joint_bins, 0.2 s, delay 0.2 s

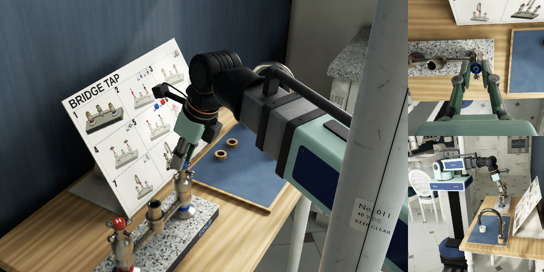R joints -67 96 34 34 7 -78 157, 260 558 177, 1 33 -94, 100 0 1, 20. Torso joints 693. Camera -357 144 724, 72 42 -55, 51 -86 0

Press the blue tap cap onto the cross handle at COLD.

128 128 128 128 128 129 128 82 128
